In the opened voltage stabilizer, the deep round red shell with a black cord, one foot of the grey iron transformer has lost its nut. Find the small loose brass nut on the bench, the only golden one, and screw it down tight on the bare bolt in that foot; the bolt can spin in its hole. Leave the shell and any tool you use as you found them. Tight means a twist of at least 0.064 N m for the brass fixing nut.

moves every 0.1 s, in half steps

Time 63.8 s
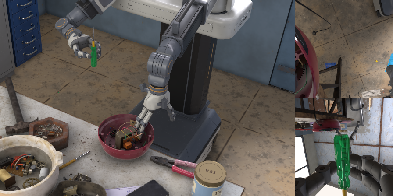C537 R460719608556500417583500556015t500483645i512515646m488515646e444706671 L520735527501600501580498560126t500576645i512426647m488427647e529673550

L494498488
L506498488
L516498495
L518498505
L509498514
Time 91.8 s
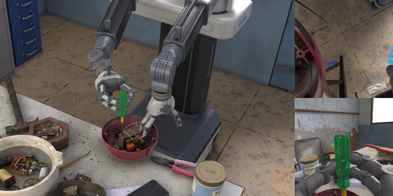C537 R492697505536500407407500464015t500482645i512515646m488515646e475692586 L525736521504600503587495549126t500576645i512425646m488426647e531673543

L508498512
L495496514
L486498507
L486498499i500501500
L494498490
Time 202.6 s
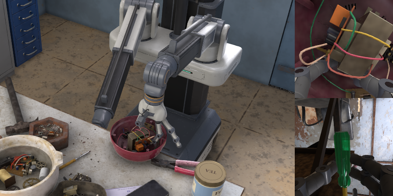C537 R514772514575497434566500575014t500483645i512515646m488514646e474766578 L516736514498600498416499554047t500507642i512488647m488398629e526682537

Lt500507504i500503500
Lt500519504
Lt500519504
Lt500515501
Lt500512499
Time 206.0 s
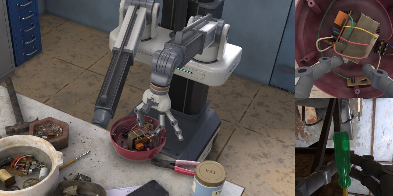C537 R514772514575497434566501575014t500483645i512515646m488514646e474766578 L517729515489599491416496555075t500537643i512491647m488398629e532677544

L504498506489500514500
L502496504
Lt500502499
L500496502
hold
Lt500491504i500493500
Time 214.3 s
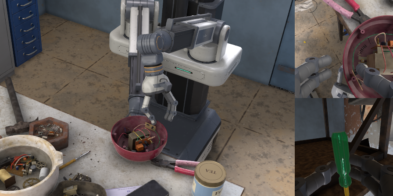C537 R514772514513498401599501513014t500483645i512514645m488514645e506764599 L525723522521590463412500452036t500527645i512474646m488474647e523676566

L508514492t500496500m500505500
L510520490500504500500m500502500
L508520492t500493498i500505499m500506499
L508518494t500498500i500501500m500502500
L504512496t500495499i500504499m500505499
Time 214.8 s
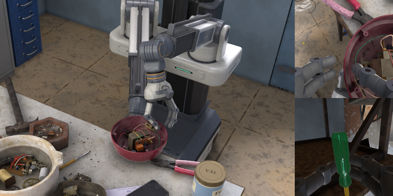C537 R514772514513498401599501513014t500483645i512514645m488514645e506764599 L527728519520591463411500454022t500520644i512480646m488481646e525681563

L502506498t500502501i500499500m500498500
Li500499501
L500498502i500498501
hold
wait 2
Lt500496500i500505500m500504500
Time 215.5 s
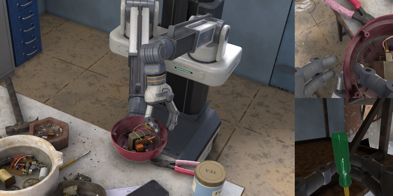C537 R514772514513498401599501513014t500483645i512514645m488514645e506764599 L527729518520591463411500454025t500521645i512479647m488479646e525682563

hold
Lt500496500i500505500m500504500
Lt500496500i500505500m500504500
Lt500496500i500505500m500504500
Lt500496500i500505500m500504500
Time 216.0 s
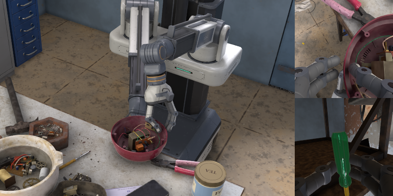C537 R514772514513498401599501513014t500483645i512514645m488514645e506764599 L527729518520591463411500454012t500515645i512487647m488485646e525682563

Lt500496500i500505500m500504500
Lt500501500i500505500m500504500
Li500505500m500504500
Li500506500m500504500
Lm500504500
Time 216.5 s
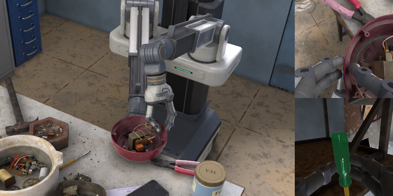C537 R514772514513498401599501513014t500483645i512514645m488514645e506764599 L527729518520591463411500454007t500516645i512494647m488491646e525682563

Lm500504500
Li500501499m500504500
Lt500492497i500507497m500504498
Lt500484494i500513494m500509495
Lt500479490i500517491m500513492
Lm500512493
Li500517491m500513493
Lm500513494
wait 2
R504494502
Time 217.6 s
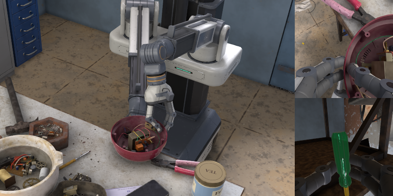C537 R514772514513498401599501513014t500483645i512514645m488514645e506764599 L527729518520591462411500454000t500513645i512496646m488495645e525682563

R506492502500496500500 L500498502
R508492500500494500500i500486495 L500500502
R508490500 L500500502500502500500
R506490500 L500500500500506500500
R502490502498498498500 L500500498500512500500
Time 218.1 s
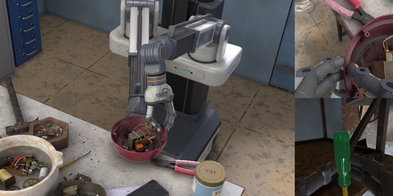C537 R515772514515498401599501515014t500483645i512515646m488514645e506764598 L527729518519591462411500455000t500513644i512496646m488496645e526682563

R496492502 L500500498500516500500
R494492502 L498500496500520500500
R494490500 L498500494500524500500
R494492500 L498500492500526500500
R494492500 L498500492500528500500
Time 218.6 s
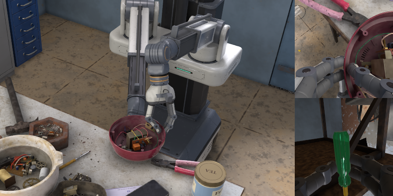C537 R514771514516498401599500516014t500483645i512515646m488514645e504764598 L526729516512590459404500471000t500513644i512496646m488496645e529682563

R494492502 L498500492500528500500
R494492502 L496500492500528500500
R494492502 L496500492500526500500
R494492500 L496500492500524500500i500519491m500511495
R496492500 L496500494500524500500
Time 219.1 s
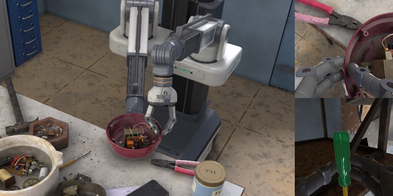C537 R512771514516498401599500516014t500483645i512515646m488514646e503764598 L525729514503590457400500493000t500513644i512496646m488496645e533682562

R496492500 L496500494500520500500
R496492502 L496500496500516500500
L498500498500510500500
hold
Ri500484494
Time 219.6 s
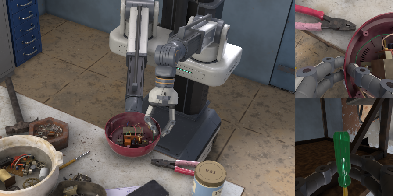C537 R511771514516498401599500516014t500483645i512515646m488514646e502764598 L525729513498590457400500504000t500513644i512496647m488496645e534682561

hold
hold
hold
hold
R500492502500498502500
R498492500500490502500
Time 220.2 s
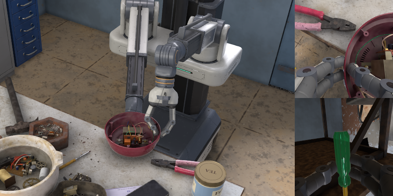C537 R512771514516498401599501516014t500483645i512515646m488514646e502764598 L525729513498590457400500504000t500513644i512496647m488496645e535682561

R496492500498480500500
R496492500498472500500
R498492500500470500500
R498492500500472500500
R498492500498472500500
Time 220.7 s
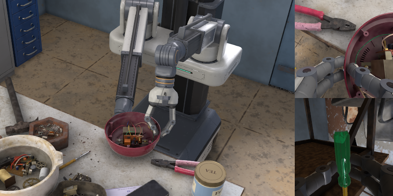C537 R511771514536498407593501536014t500483645i512515646m488514646e492764594 L525729513498590457400500504000t500513644i512496647m488496645e535682561

R498492500498472500500
R496492500500474500500
R498492500500482500500
hold
hold
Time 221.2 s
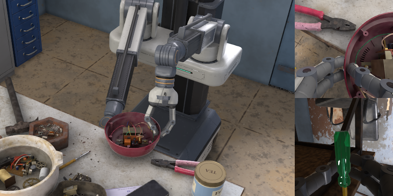C537 R511771514552498414586501552014t500483645i512515646m488514646e484764590 L525729513498590457400500504000t500513644i512496647m488496645e535682561

R500492502
hold
hold
hold
R500492502498502500500 L500500506502492498500
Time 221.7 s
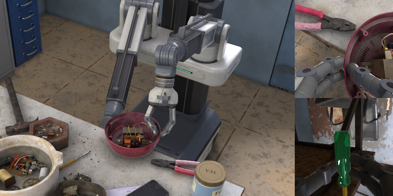C537 R511771514551498414586501551014t500483645i512515646m488514646e484764590 L525729513498590457400500504000t500513644i512496647m488496645e534682561

R500492504498508500500 L498500510502482500500
R500492504498512500500 L497500514500474500500
R502492504498514500500 L495502516500470500500
R500492504498514500500 L493502516500466498500
R500492506500516500500 L493502516500462500500
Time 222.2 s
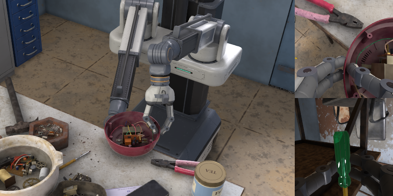C537 R511771514543497410590501543014t500483645i512515646m488514645e488765593 L524729515507591458402500482000t500513644i512497647m488495646e529682563

R500492504500518500500 L491502518500460500500
R502492504500520500500 L489500520500458500500m500514493
R500492504500520500500 L487502519500456500500
R500492506500520502500 L487502519500456500500
R500492506500518502500 L487502517502456500500
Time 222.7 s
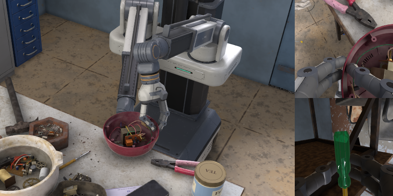C537 R510771515528498404596501528014t500483645i512515646m488513645e495764597 L522729520521591463414499449000t500512644i512497646m488493646e520682564

R500492506500518500500i500483493m500486495 L487502515502458500500t500483492m500516492
R502492504498518500500 L486502513500462500500
R502492504498516500500 L486502511500464500500
R500492504500514502500 L488502510500468500500
R500492504500510500500 L490502508500474498500
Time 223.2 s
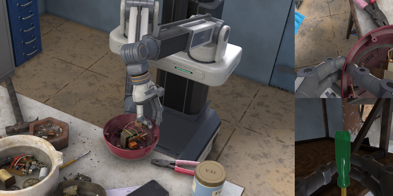C537 R510771515514498401599501514014t500483645i512515646m488513645e502764599 L519729523531591472434500425000t500512644i512497646m488493646e512681561

R500492502500506500500 L494500506500484500500
hold
hold
hold
hold
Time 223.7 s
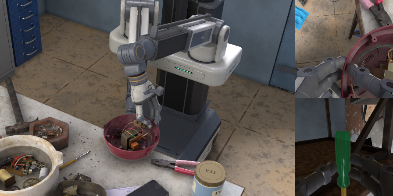C537 R510771515512498401599500512014t500483645i512515646m488513645e503764600 L518729523533591474439500421000t500512644i512497646m488493646e510681560

hold
hold
hold
Rt500522489m500488495 Li500516491m500517491
L500500500500502500500
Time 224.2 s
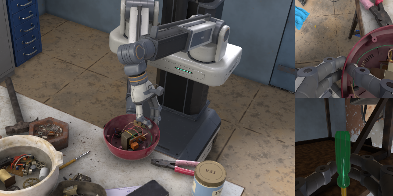C537 R510771515512498401599500512014t500483645i512515646m488513645e503764600 L518729523533591474439500421000t500512644i512497646m488493646e510681560

L502500500500508500500
L502500498500516500500
L504500496500522500500
L504500496500526500500
L506500496500530500500
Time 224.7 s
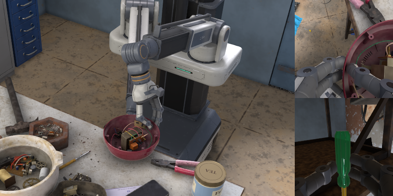C537 R510771515512498401599500512014t500483645i512515646m488513645e503764600 L519729522529591469427500432000t500512644i512496647m488494646e513681562

L506500496500530500500
L506500494500530500500
R498492502 L504500494500528500500i500518490m500514493
L504500496500526500500
L502502498500520500500
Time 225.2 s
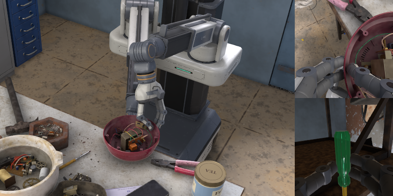C537 R510771515512498401599500512014t500483645i512515646m488514645e503764600 L520729520521591463413500451000t500513644i512495647m488496645e518681564

L502502500500512500500
hold
Ri500482492
hold
hold
L498500504502496500500
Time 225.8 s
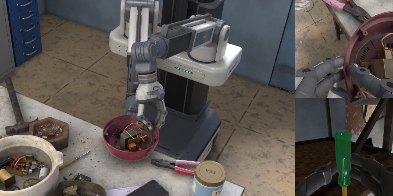C537 R510771515511498401599500511014t500484645i512516646m488514646e503764600 L520729520520590462412500453000t500513644i512496647m488496645e519682564

R498494502 L494500506502488500500
R496494504 L490500508500480500500
R494494504 L488502510500476500500
R494494504 L488502510500472500500
R494492504 L486500511502470500500
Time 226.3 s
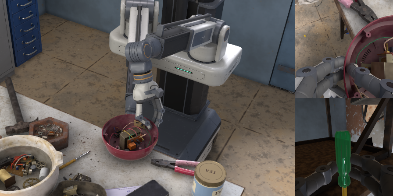C537 R509771516512498401599500512014t500484645i512516646m488514645e502764600 L518729522525591466420500439000t500513644i512496646m488495646e515682563

R494492506 L486500511502470500500
R494492506 L486500511500470500500
L488502510500474500500
R496492504 L490502508500478500500
L492500506500484500500t500484493m500517491
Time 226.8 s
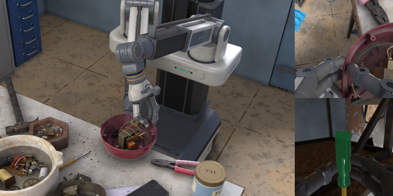C537 R507771517512498401599500512014t500484645i512516646m488513645e501764601 L516729524532591473436500423000t500512644i512497646m488493646e508681561

R498492502
L498500502
hold
hold
hold
R498494504 L496502502
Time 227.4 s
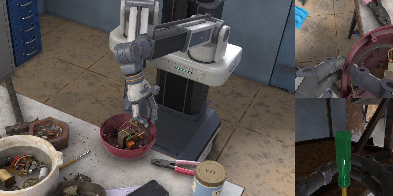C537 R507771517512498401599500512014t500484645i512516646m488513645e501764601 L515729524533591474439500421000t500512644i512497646m488493646e508681561

R496494504 L494502504
R492492506t500521490i500481491 L490500504
R492492506 L490500504
R492492506 L488500504
R492492506 L488500506
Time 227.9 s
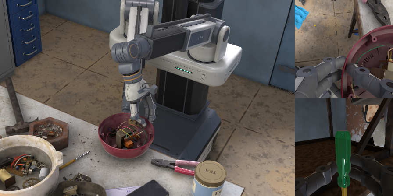C537 R505771518512498401599500512014t500484645i512516646m488513645e500764602 L513729525533591474439500421000t500512644i512497646m488493646e506681561

R492492506 L488500506
R492494504 L490500504
R496494502
L496502502i500517491m500518490
hold
hold
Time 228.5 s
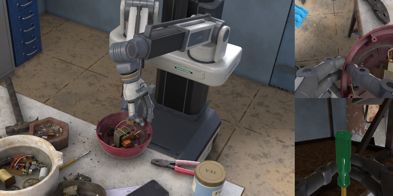C537 R504771518512498401599500512014t500484645i512516646m488513645e498764603 L512729525533591474439500421000t500512644i512497646m488493646e505681562

R500492502
R500492504498502502500
R498492506498504502500
R496494506500504502500 L498498502
R494494508500504502500
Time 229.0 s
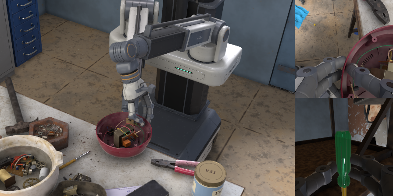C537 R503771519510498400600500510014t500483645i512515646m488513645e499764603 L512729526533591474439500421000t500512644i512497646m488493646e505681562

R496494506500504502500
L500498500
R500494502
Lm500519489
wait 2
Lt500488496i500512494m500515493
Lt500496499i500504498m500505498
Lt500501500i500499500m500499500
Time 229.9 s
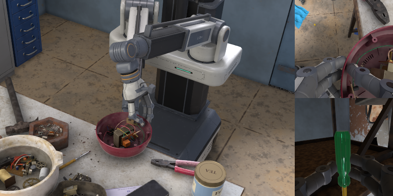C537 R503771520508498400600501508014t500483645i512515645m488513645e499763604 L512729525533591474439500421001t500513644i512497646m488492647e505681562

Lt500502500i500498500m500498500
Lt500503500i500497500m500498500
Lt500504500i500497499m500497499
Lt500512500i500483499m500488499
Lt500510501m500489500
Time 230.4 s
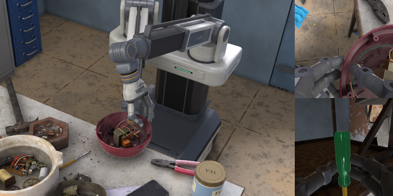C537 R503771520508498400600501508014t500483645i512515645m488514645e499763604 L512729525533591474439500421013t500519644i512490646m488487646e504681561

Lt500505501i500488501
Lt500499501i500495501
Lt500498500m500498500
hold
hold
L496484506
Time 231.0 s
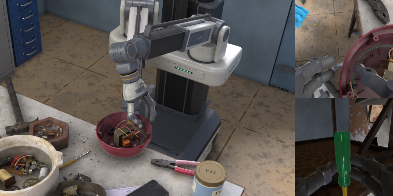C537 R503771520508498400600501508014t500483645i512515645m488514645e499763604 L512729525533591474439500421028t500523645i512478647m488478646e505681561

L490472510
L484458513
L484456513
L490466510
hold
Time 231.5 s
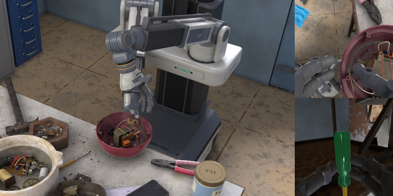C537 R503771520508498400600501508014t500483645i512515645m488514645e499763604 L509721528533591474439500421028t500523645i512478647m488478646e502674563

hold
L500498502
hold
Lt500495500i500509500m500487501
Lm500483502
Li500510499m500483502
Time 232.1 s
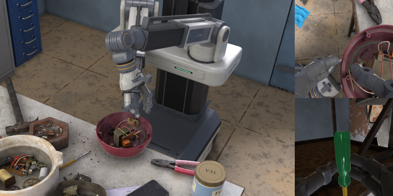C537 R503771520508498400600501508014t500484645i512515645m488514645e499763604 L509721528533591474439500421026t500519645i512485647m488466648e502674563

Li500510498m500483500
Lm500483500
Lm500483499
Lm500483498
Lm500483496
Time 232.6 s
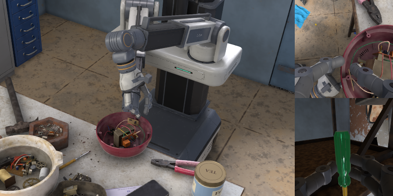C537 R503771520508498400600501508014t500484645i512515645m488514645e499763604 L509721528533591474439500421033t500518645i512493645m488441647e502674563

Li500501500m500483495
Lm500483495
Lm500485494
Lm500488495
Lm500491496
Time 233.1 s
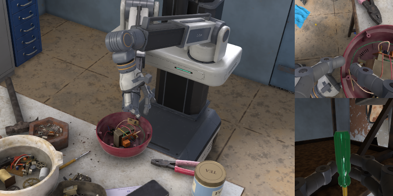C537 R503771520508498400600501508014t500484645i512515645m488514645e499763604 L509721528533591474439500421044t500518645i512494645m488419640e502674563

L500496502500502500500m500494498
L500496500502508500500m500495499
L500496500504516502500m500496499
L500498496506526504500m500495498
L500498496508534504500m500495498
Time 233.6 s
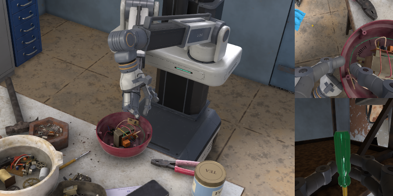C537 R503771520508498400600501508014t500484645i512515645m488514645e499763604 L508721527529592473429501429048t500518645i512494645m488411637e503674563

L502498494508538504500m500495497
L502498494508538506500m500495497
L502498492508538506500m500495497
L500496494508540504500
L500496494508540504500m500497498
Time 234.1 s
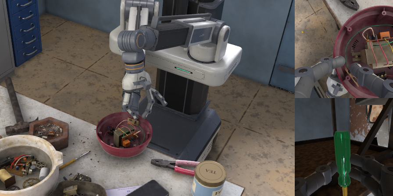C537 R503771520508498400600501508014t500484645i512515645m488514645e499763604 L508722525516595473410503457052t500518645i512494645m488404633e510673562

L500498494510538506500m500497498
L500498492510538506500
L500498492508538506500m500497498
L500498494508540504500
L500498494508540504500m500498498
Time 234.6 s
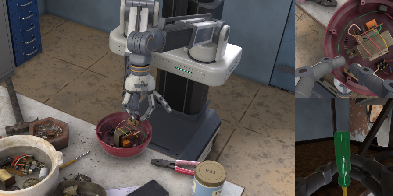C537 R503771520508498400600501508014t500484645i512515645m488514645e499763604 L508722523504597477400502490054t500518645i512494645m488400631e516672558

L502498492508538504500m500498499
L502498492508538506500
L500498494510538506500
L500500494510538504500
L498506494510532502500
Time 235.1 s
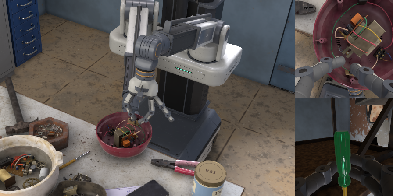C537 R503771520508498400600501508014t500484645i512515645m488514645e499763604 L507723521494599486403497523055t500518645i512494645m488398630e521671551

Rm500488496 L498514494510528500500
L498522496510522498500
L496528498510518496500
L496524500508514496500
L498516500506510496500
